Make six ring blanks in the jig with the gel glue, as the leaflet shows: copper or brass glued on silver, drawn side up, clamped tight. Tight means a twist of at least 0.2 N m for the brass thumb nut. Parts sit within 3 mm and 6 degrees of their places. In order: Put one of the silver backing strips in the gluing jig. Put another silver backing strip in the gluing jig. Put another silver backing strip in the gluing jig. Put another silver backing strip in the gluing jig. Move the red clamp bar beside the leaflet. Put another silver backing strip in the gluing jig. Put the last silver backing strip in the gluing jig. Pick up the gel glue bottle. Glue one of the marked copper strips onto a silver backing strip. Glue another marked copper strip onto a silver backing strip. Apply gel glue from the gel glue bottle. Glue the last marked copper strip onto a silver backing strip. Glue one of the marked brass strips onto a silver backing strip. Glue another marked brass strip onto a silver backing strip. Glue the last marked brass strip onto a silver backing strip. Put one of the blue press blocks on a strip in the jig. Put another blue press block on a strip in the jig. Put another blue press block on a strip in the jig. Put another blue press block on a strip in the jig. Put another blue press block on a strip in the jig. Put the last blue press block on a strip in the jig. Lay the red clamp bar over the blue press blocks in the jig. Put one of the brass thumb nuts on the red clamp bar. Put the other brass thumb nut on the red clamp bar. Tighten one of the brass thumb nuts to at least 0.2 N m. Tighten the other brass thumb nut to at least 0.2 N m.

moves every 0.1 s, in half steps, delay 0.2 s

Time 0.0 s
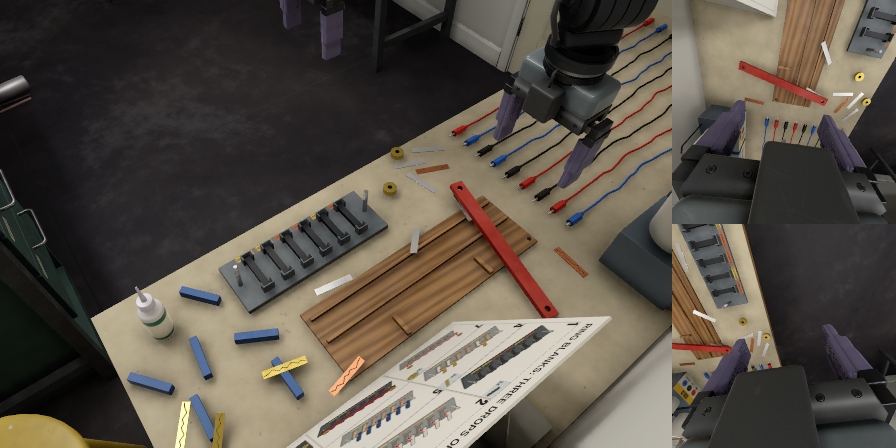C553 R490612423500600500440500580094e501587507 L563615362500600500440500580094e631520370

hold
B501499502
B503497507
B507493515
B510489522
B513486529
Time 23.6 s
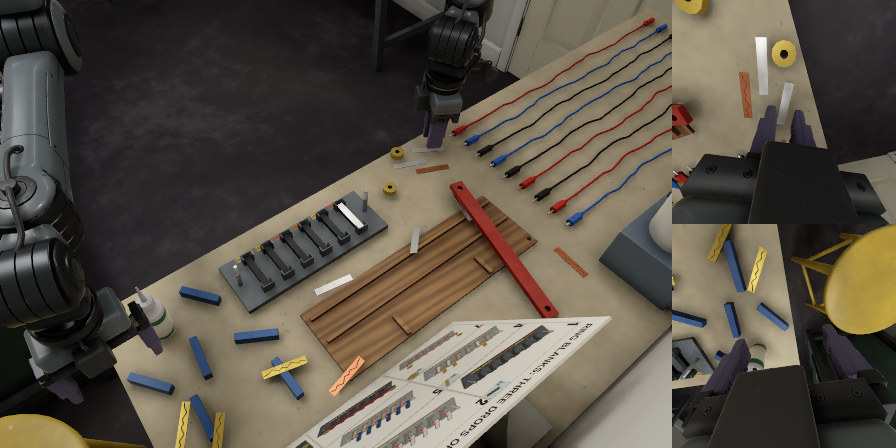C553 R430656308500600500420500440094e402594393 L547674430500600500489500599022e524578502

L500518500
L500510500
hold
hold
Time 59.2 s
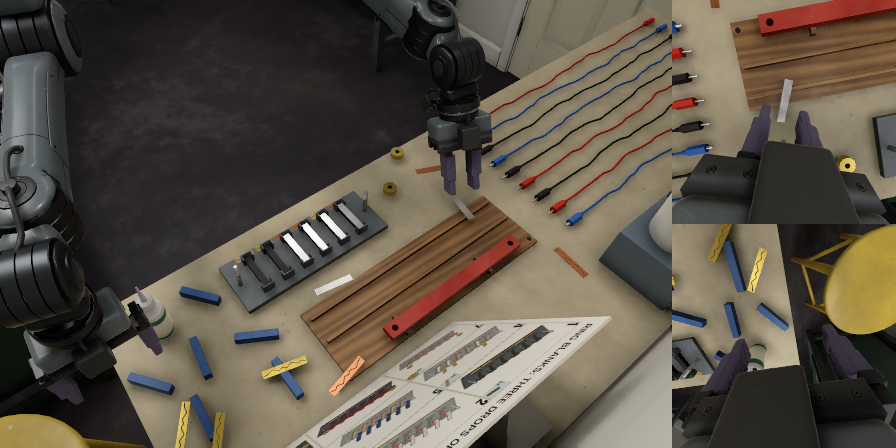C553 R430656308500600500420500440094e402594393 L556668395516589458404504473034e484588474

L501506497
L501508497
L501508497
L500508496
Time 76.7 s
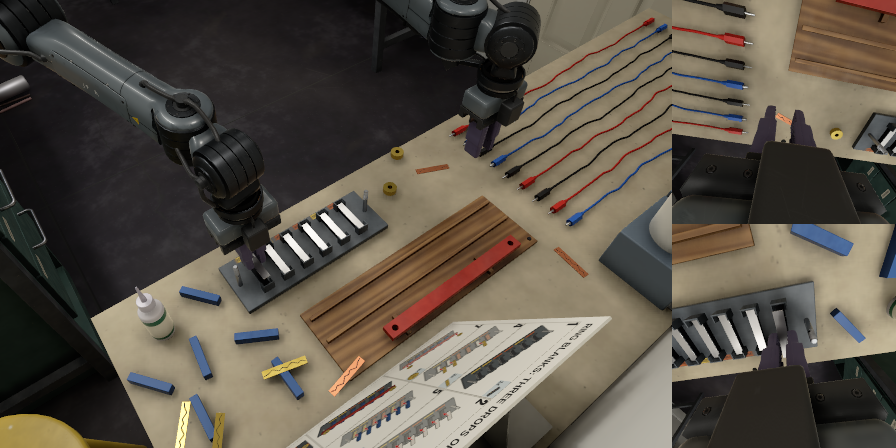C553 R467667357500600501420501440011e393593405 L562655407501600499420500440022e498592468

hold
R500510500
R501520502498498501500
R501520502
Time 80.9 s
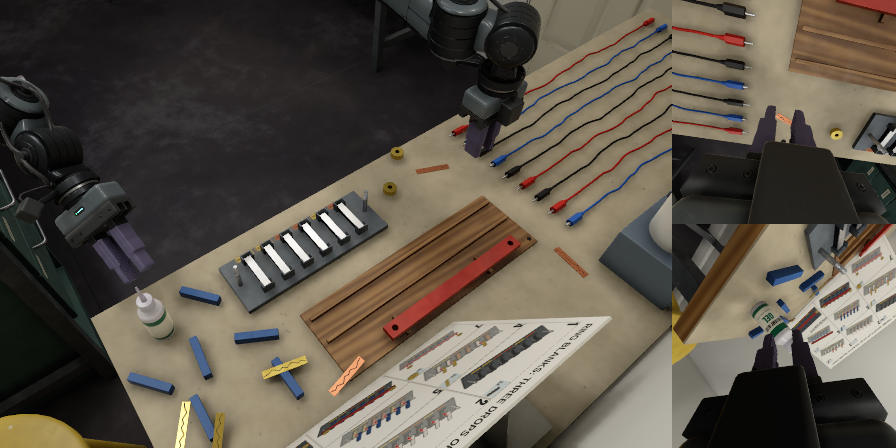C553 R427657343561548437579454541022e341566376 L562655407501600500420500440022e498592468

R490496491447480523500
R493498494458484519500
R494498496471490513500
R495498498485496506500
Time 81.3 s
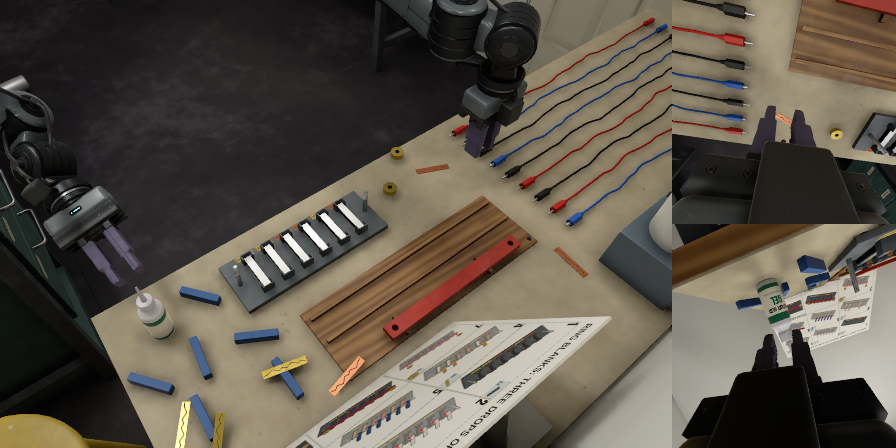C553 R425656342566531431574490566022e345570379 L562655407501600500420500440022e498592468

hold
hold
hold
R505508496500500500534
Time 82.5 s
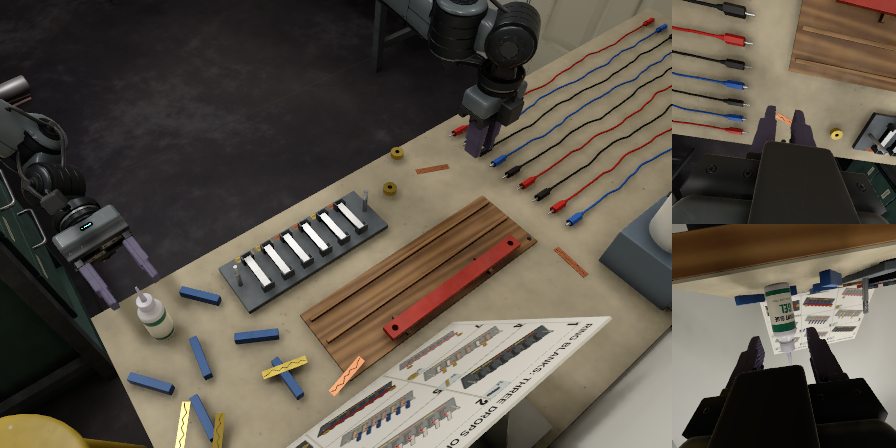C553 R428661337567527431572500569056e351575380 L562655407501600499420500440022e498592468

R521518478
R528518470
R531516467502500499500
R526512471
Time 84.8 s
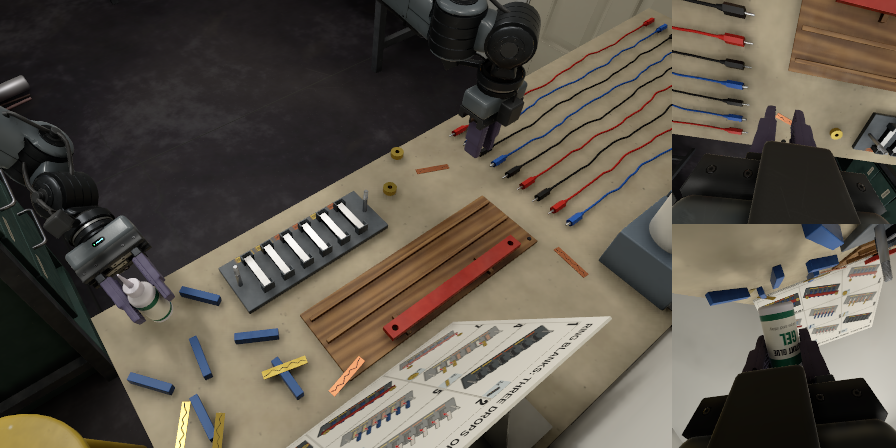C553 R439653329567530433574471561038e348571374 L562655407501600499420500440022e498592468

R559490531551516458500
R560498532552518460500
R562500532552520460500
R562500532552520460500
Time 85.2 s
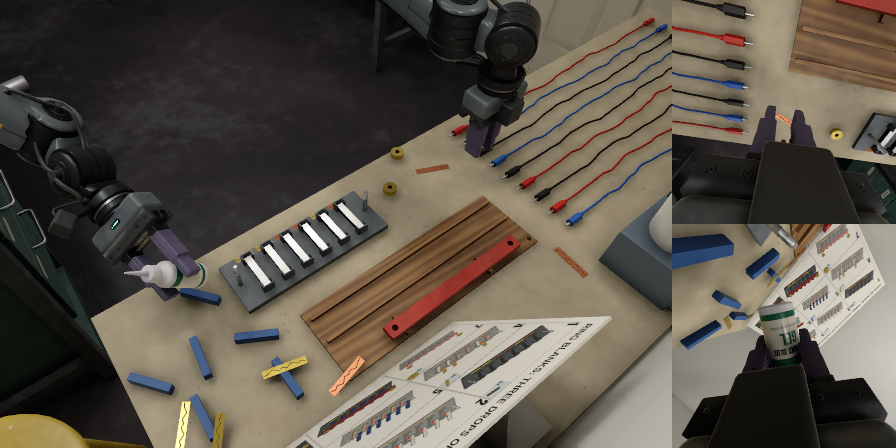C553 R451648336569535437564430531038e350573376 L562655407501600499420500440022e498592468

R559502531551520462500
R560502532552520464500
R560500532554522463500
R560498532554522463500
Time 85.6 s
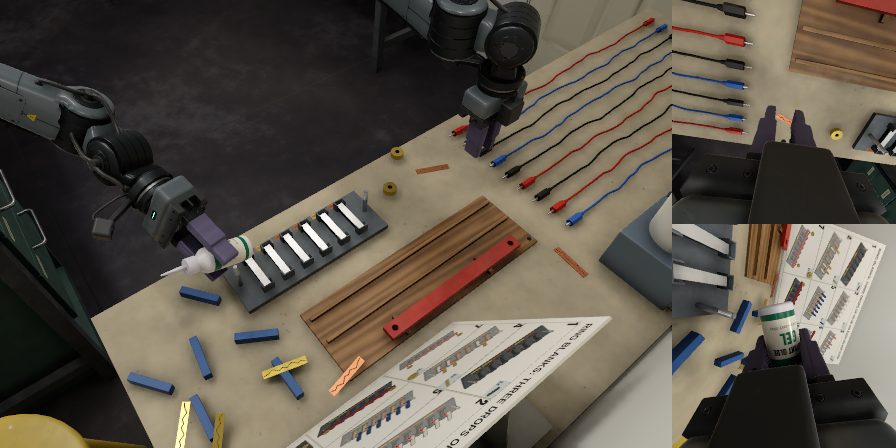C553 R465649343570539441541409489038e356579381 L562655407501600500420500440022e498592468

R560500532555522465500
R560502532555524465500
R560502532554526468500
R560500532554526468500e540522531
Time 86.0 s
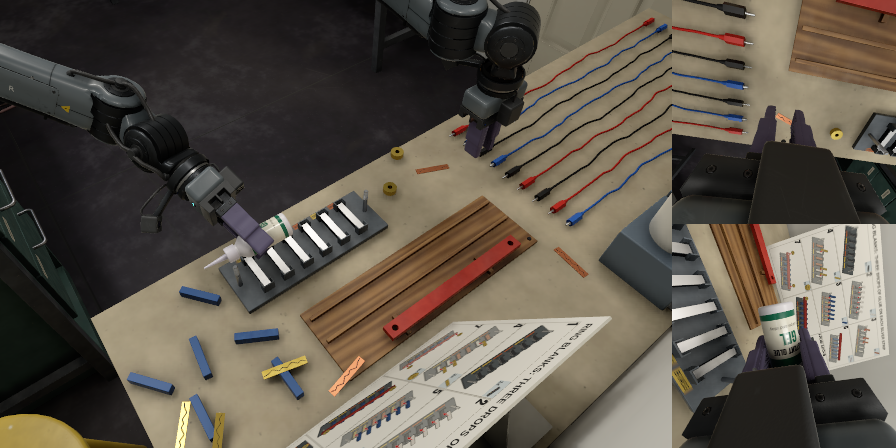C553 R478649350572544446511416447038e363584389 L562655407501600500420500440022e498592468

R560500532554526468500
R559502531554526470500
R560504532556528469500
R558508531555528471500
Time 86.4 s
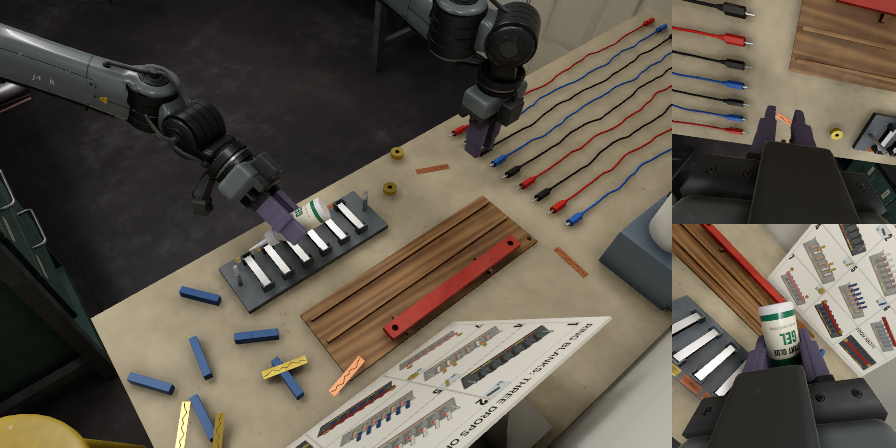C553 R492649358572548450479446418038e372589397 L562655407501600499420500440022e498592468

R551518528550526474500
R541530523543524479500
R524536516530516484500
R509536505516508491500
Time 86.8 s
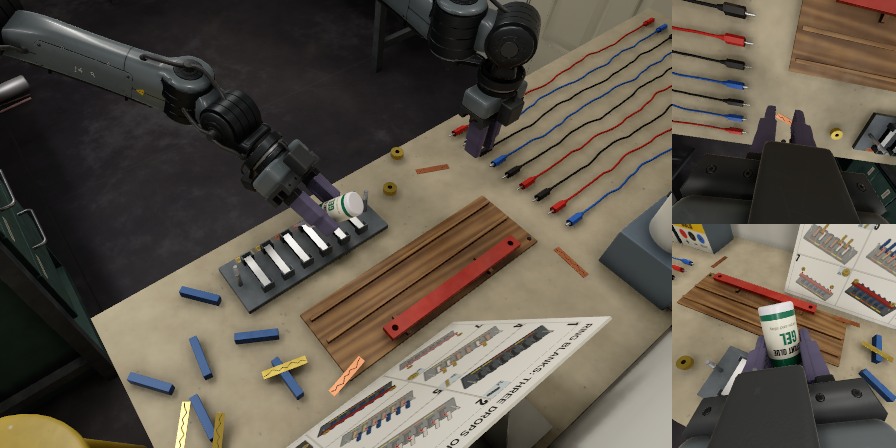C553 R504652364573552455454488412038e384591406 L562655407501600500420500440022e498592468

R500524500
hold
hold
hold
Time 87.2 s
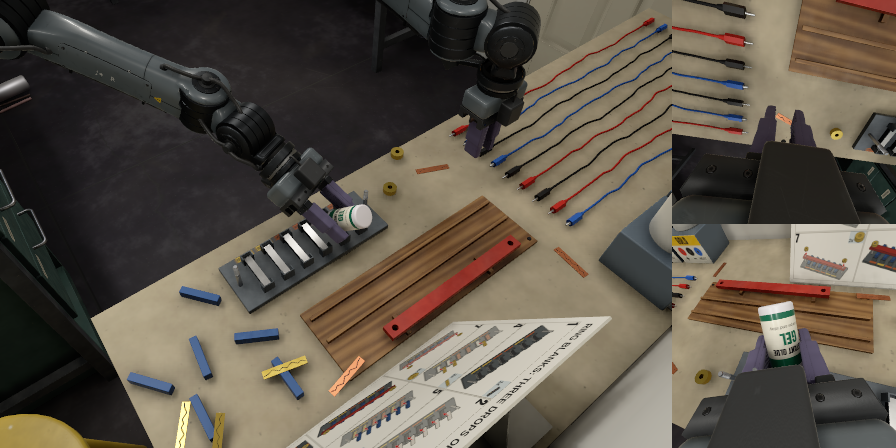C553 R506659366573552456448501414038e386592407 L562655407501600500420500440022e498592468

R498510496
R497518497501500502500
R498518496
R500514500
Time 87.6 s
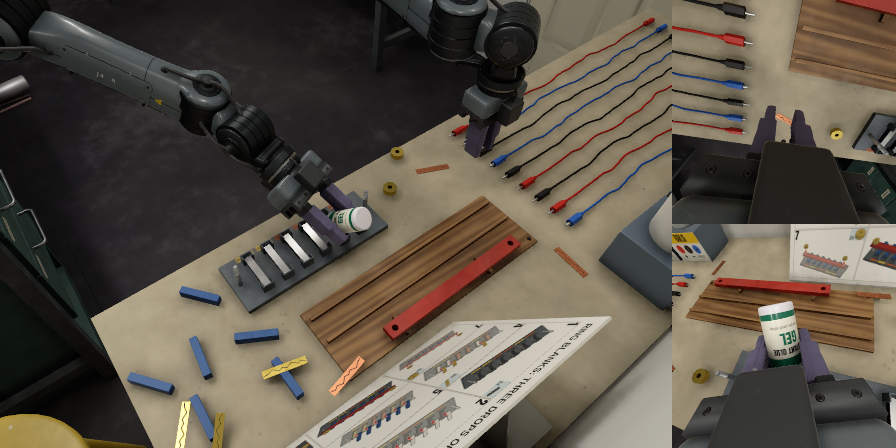C553 R506660365573553456449500414038e387592407 L562655407501600499420500440022e498592468

hold
R500500500
R504492494
R510488487
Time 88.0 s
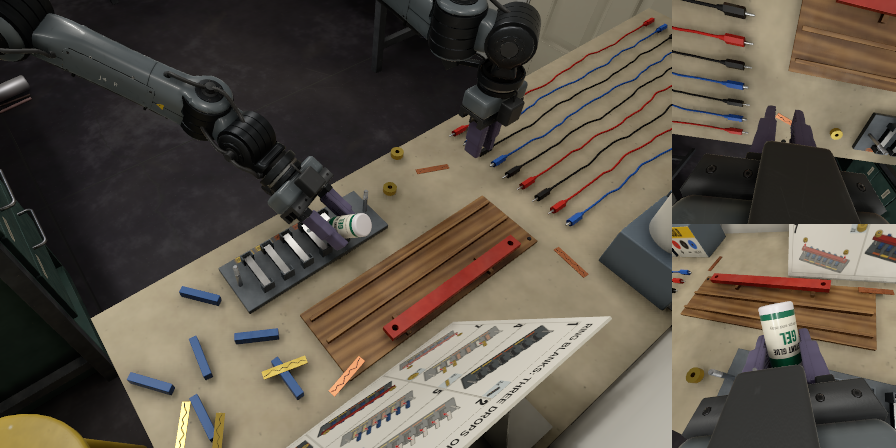C553 R506662365573553457449500414038e388592406 L562655407501600500420500440022e498592468

R512498484
R511510484
R507510490
R503502497
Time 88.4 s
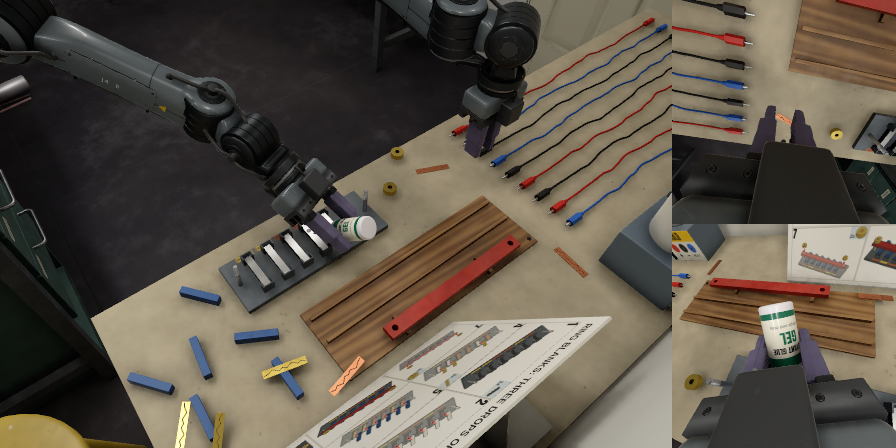C553 R508662362573553457449500414038e390593405 L562655407501600499420500440022e498592468

R504492494
R509486485
R512496482
R511510484
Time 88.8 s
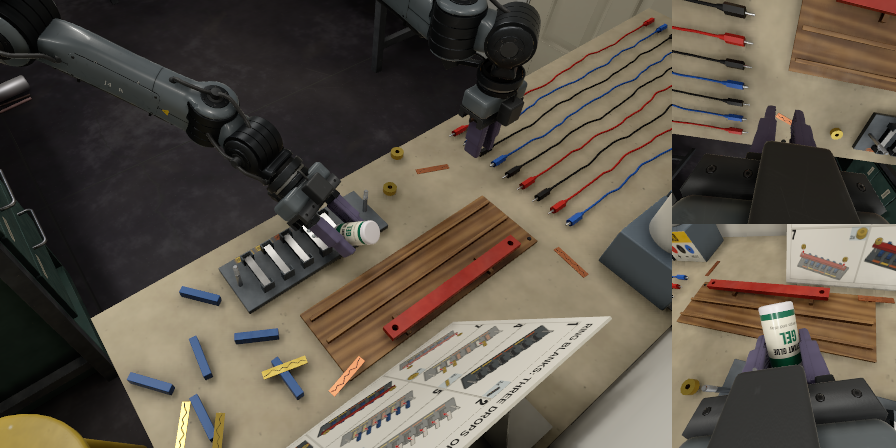C553 R509661360573553457449500414038e391593404 L562655407501600500420500440022e498592468

R506510493
R504500498
R506488504
R516480511
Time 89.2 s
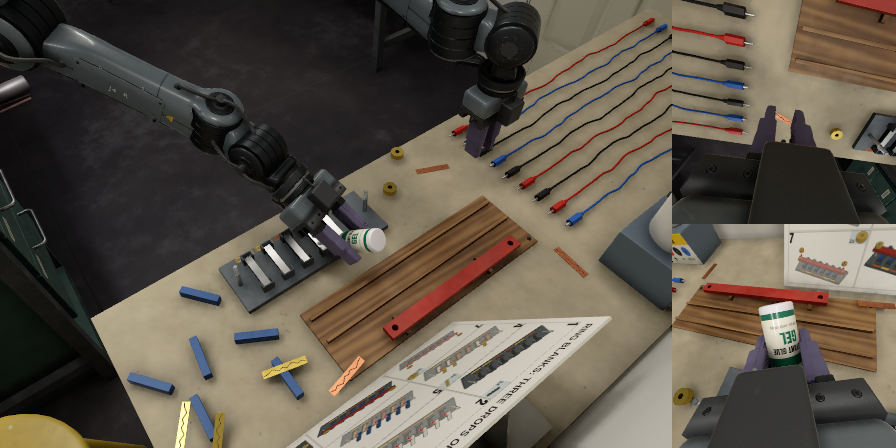C553 R511662358573553457449500414038e393593402 L562655407501600499420500440022e498592468

R533484525
R549494537
R558498542
R554502539
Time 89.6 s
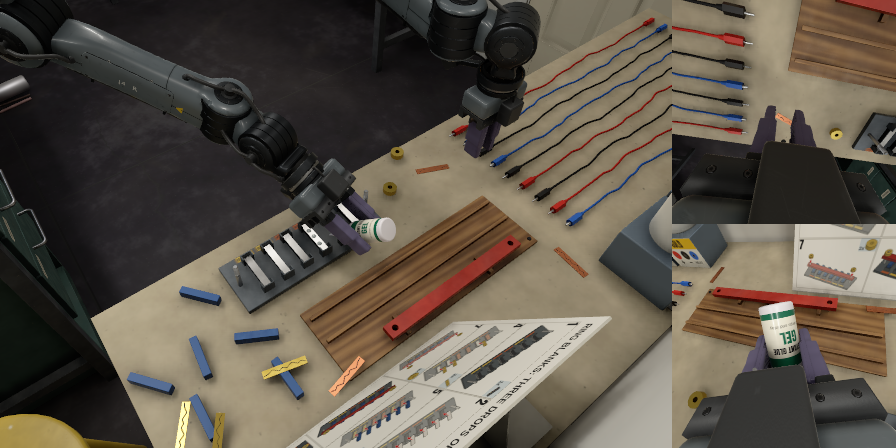C553 R518659363573553457449500414038e398593405 L562655407501600500420500440022e498592468

R535512526
R517520514
R504516505 L499500498501500502500
R499504503
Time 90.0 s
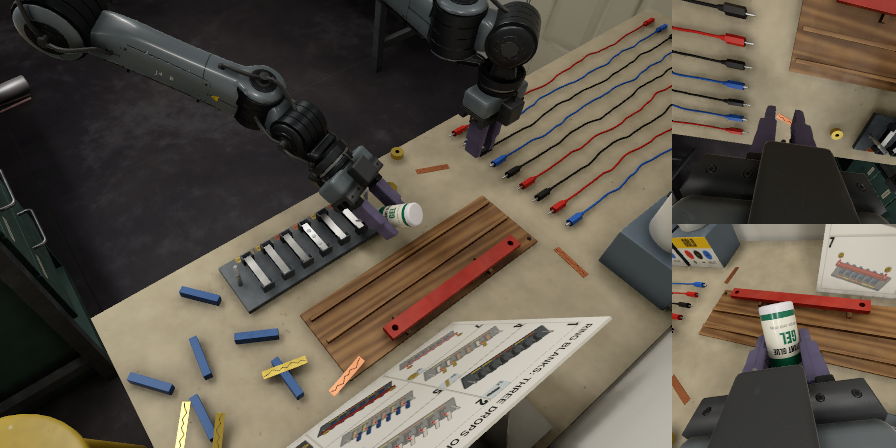C553 R526662370573553456448500414038e407593408 L562655407501600500420500440022e498592468

R494492507 L500500500
R490486513
R488498516
R489512514
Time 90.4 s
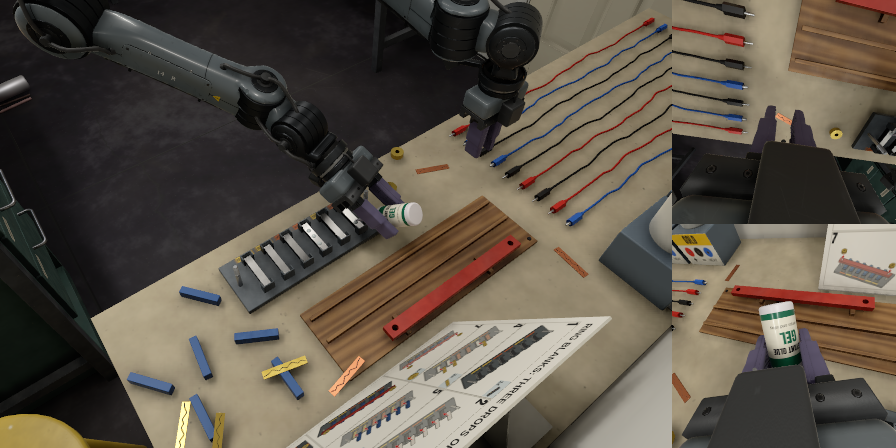C553 R525661371573553457449500414038e406593409 L562655407500600500420500440022e498592468

R492510508
R497502503
R497492508
R490486513
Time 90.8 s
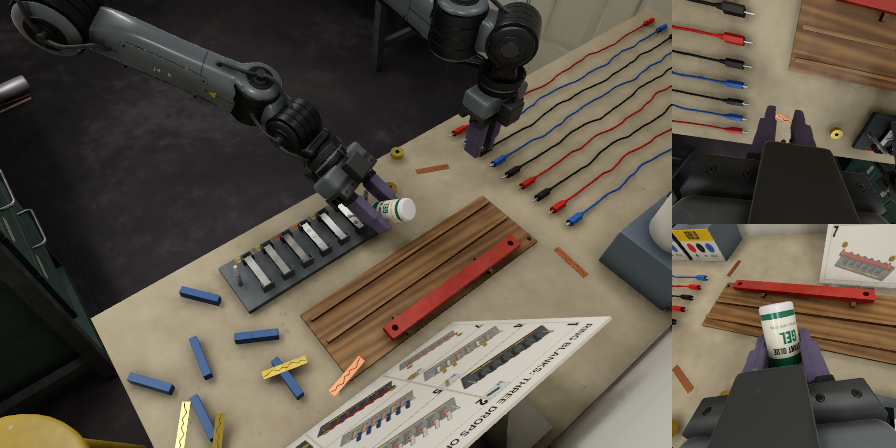C553 R523662373573553457449500414038e405593410 L562655407500600500420500440022e498592468

R488498516
R489510514
R495510509
R497502503
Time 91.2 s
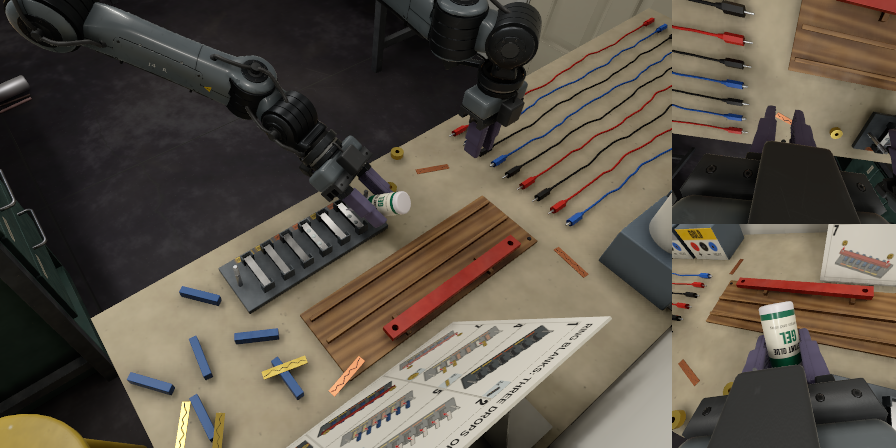C553 R521662376573553457449500414038e402592412 L562655407500600500420500440022e498592468

R500490500
R500482500
R500486500
hold
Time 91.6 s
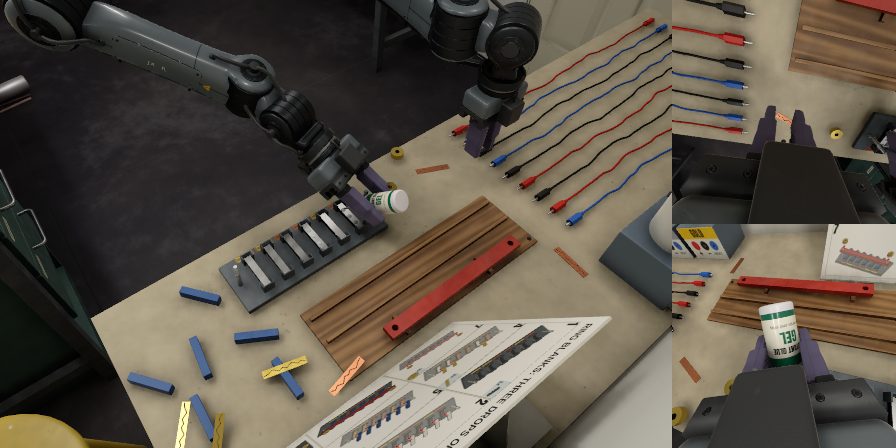C553 R521660377573553457449500414038e401592413 L562655407500600500420500440022e498592468

hold
hold
R500486500e493500494 L498504501500512500500
R497468497 L495506504500526500500
R481456487 L488510507500540500500
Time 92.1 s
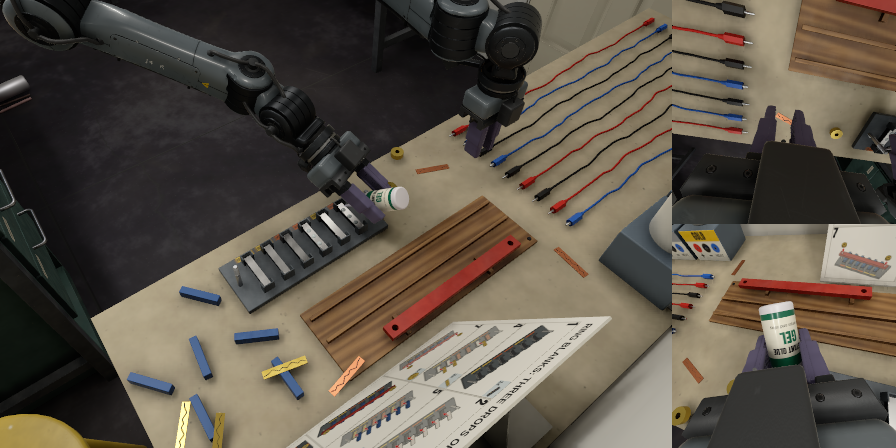C553 R521658377573553457449500414038e400592412 L562655407500600500418500443022e498592468

R460454474 L485514511500550500500
R438468458 L483516512500556500500
R422486447 L484514509499558498500
R417496440499500498500 L484514509499556498500
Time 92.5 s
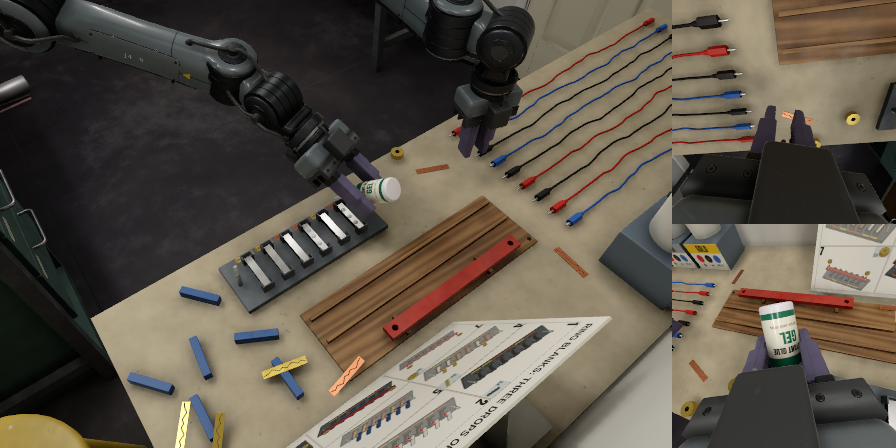C553 R512650371572554457449500414038e389592410 L559658409500600500403500476022e494591469

R415500441 L485514511500556500500
R416500443 L484514509500558500500
R415500441 L484516509500558500500
R415502441 L485516511500556500500
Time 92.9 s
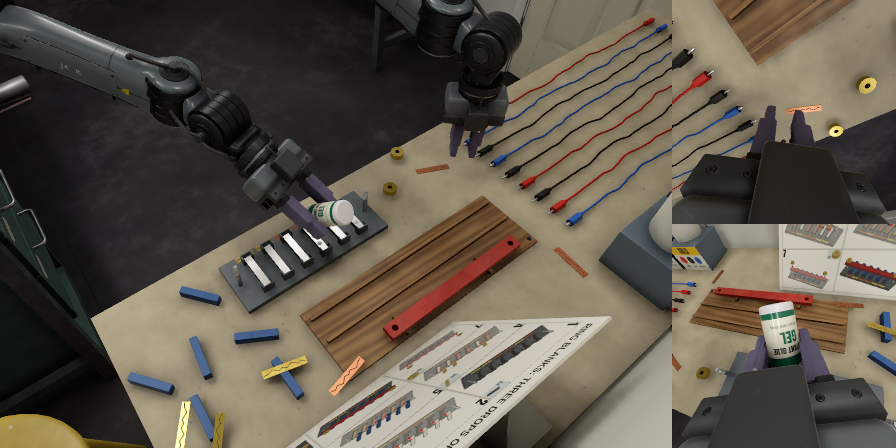C553 R494649358573553457449500414038e372588403 L556661411501600500402501520022e490590472

R416500443e433470457 L485514511500556500500
R418500442 L485514511500556500500
R417500440 L484514509500556500500
R415500441 L484514509500558500500e498494514
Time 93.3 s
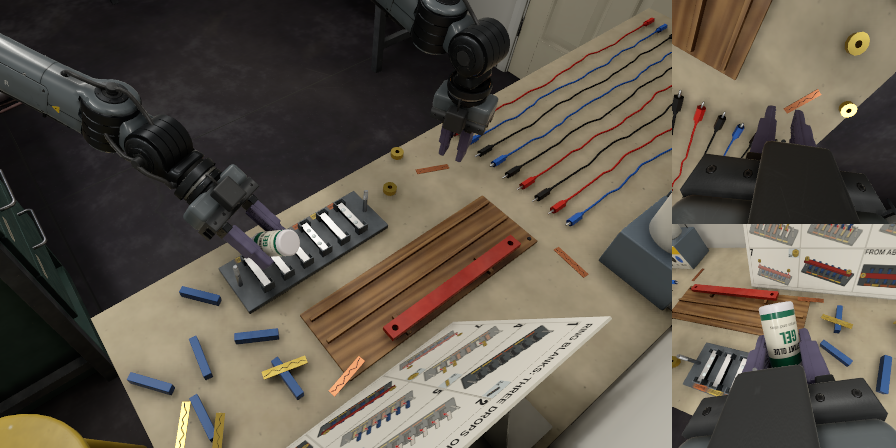C553 R475649345573553457449500414038e357582394 L552665414500600500420500560022e489589476

R416500443 L485514511500558500500
R415502441 L485514511500556500500
R416502443 L487514510500554500500
R416504443 L488512507500542500500
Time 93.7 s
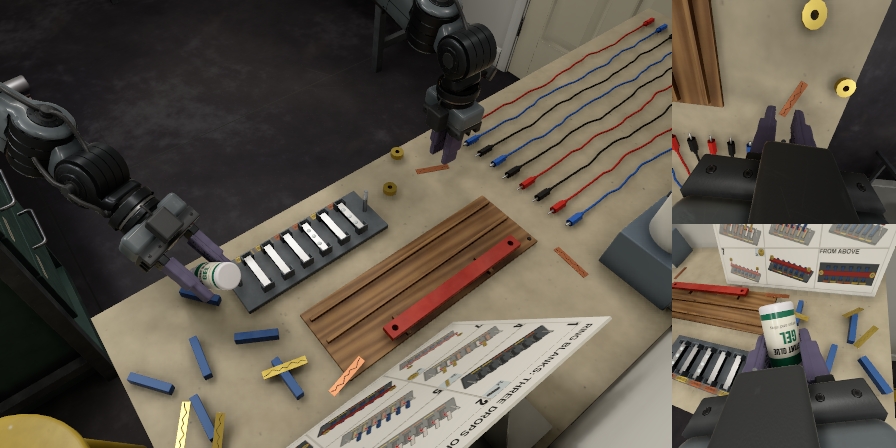C553 R456649331573553457449500414038e346573387 L549668416501600500454500589022e490588480

R422508447 L492508506500530500500
R442512458 L496504502500516500500
R460516474
R481510487
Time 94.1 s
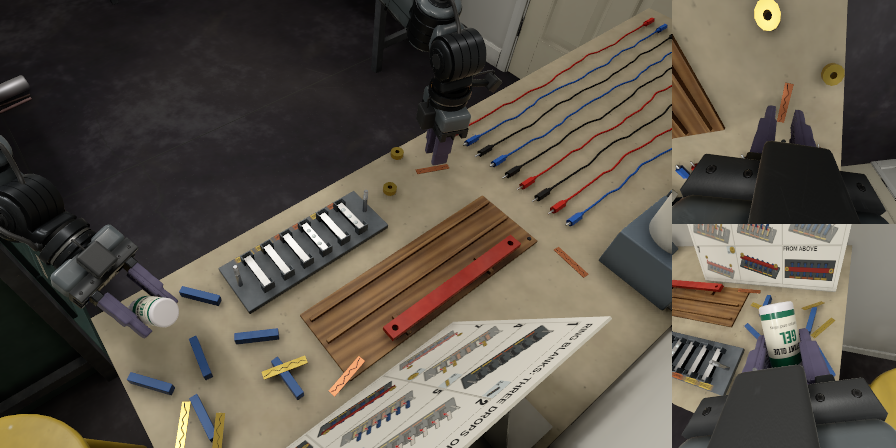C553 R440651320573553457449501414038e340566381 L547670417501600500476500597022e492587483

hold
R500500500
hold
R500500500
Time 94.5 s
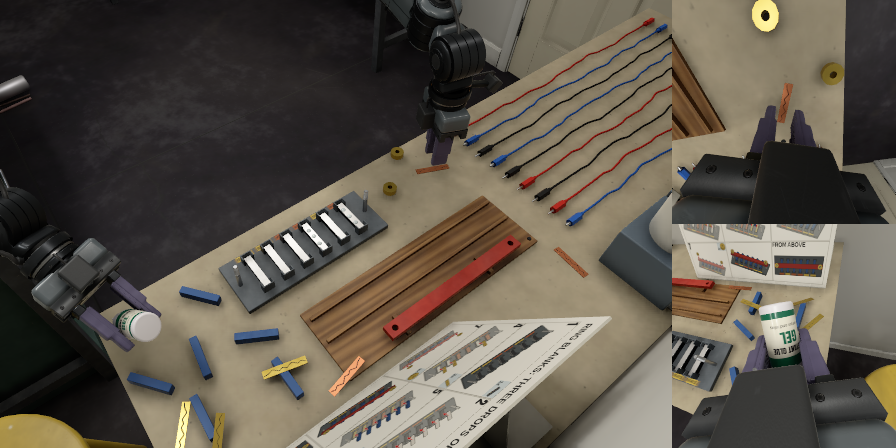C553 R438652318573553457449500414038e339565381 L547670417501600500476500597022e492587483

hold
L500506500
L499518503
L499528503
L500534500501500502500
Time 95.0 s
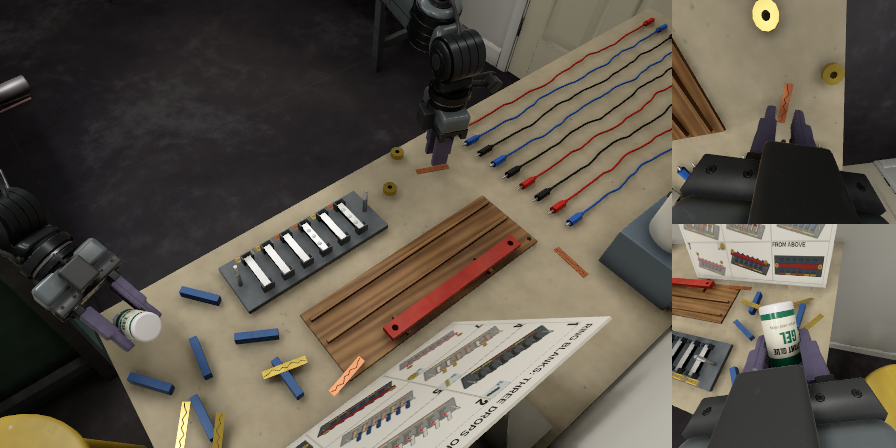C553 R438652318573553457449500414038e339565381 L547671417501600500476500597022e493587483

R500500500 L500530500
L500522500
L499512503
L500504500
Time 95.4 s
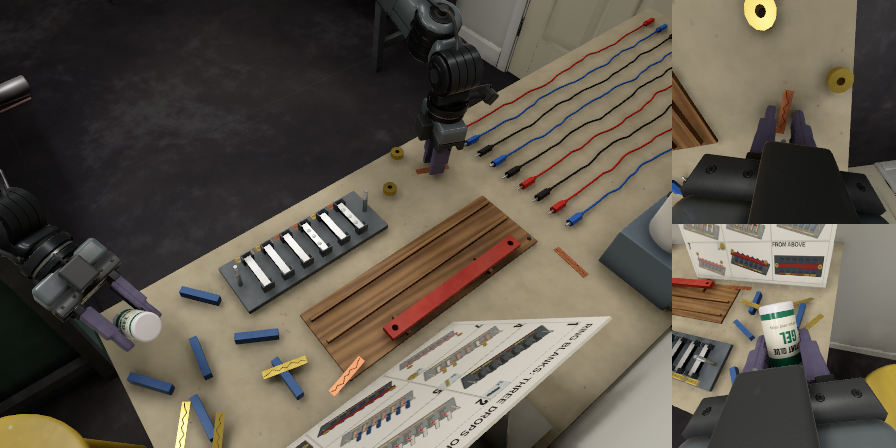C553 R438652318573553456449500414038e340565381 L547677417500600500476500597022e496588483

hold
hold
L500502500500500500478
hold
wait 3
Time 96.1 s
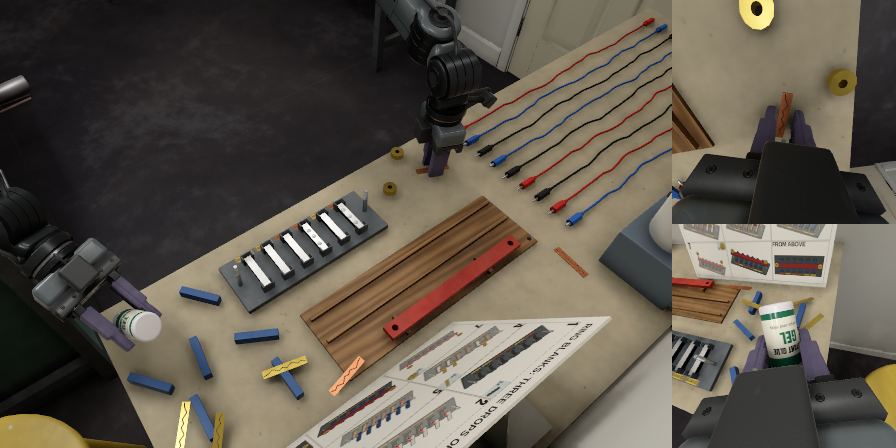C553 R438653318573553456449500414038e340565381 L547678417500600500476500597020e496588483

hold
L499492503
L499478503
L500454500
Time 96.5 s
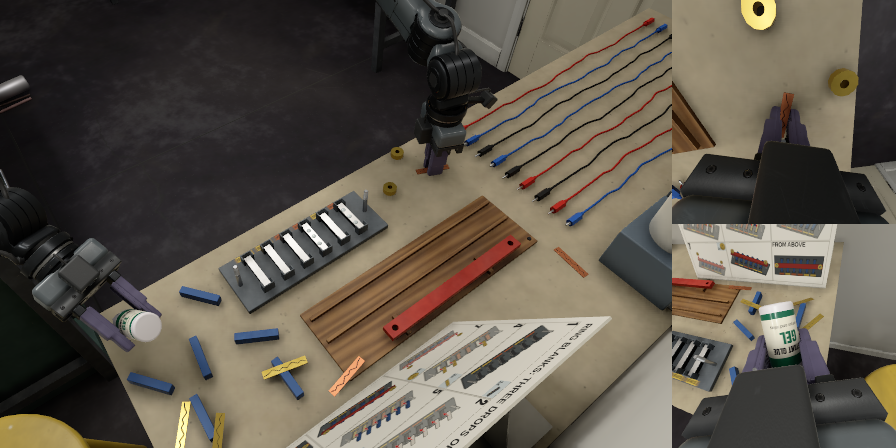C553 R438653318573553456449500414038e340565381 L547678417500600500476500597011e496588483

L499428498
L498418496500486500500
L492422492500464500500
L481436487500450500500
